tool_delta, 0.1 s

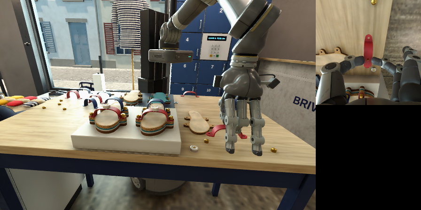R 220 212 386, 0 100 0, -9 0 -100, 16, tips 0 -22 158, 30 102 174, 0 18 160, -30 99 175. Base. Camera 284, 1 36 93, 100 -3 0

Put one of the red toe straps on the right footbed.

R483457486501500500485t500504498i500499500m500493496r500499500 B500500500
